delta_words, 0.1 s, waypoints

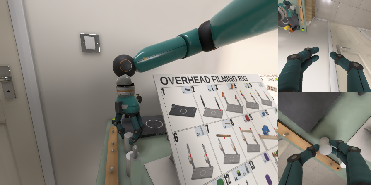R -37 213 317, 3 100 -2, 85 -4 -53, 23, tips 0 -21 145, 12 19 147, -12 20 146. L -336 -265 237, -15 91 40, -93 0 -36, 28, tips 0 23 145, 12 -22 147, -12 -22 147. Base. Head -46 11. Camera 267, 0 18 98, 100 0 0

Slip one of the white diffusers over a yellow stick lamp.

R left 1 up 33 away 5 tipaway 0 close 15t500506498i500495498m500496499 L right 1 up 1 tipaway 0 close 1t500500500i500500500m500500500 B501501500 E501500
